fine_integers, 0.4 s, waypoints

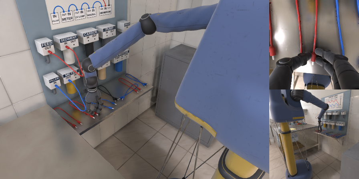R 731 205 782, 0 0 -100, 14 -99 0, 9, tips 0 -18 176, 15 11 178, -15 15 178. Base. Camera -124 678 1644, 58 -58 -57, -69 -73 4
73106,20509,78222,-31316,-2143,-62,908,0,-1818,17642,1517,1146,17830,-1517,1536,17806,0,0,0

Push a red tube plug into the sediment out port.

70664,20347,78095,-31302,-2147,-73,0,0,-1000,17345,1517,537,17531,-1517,944,17601,1,2,2
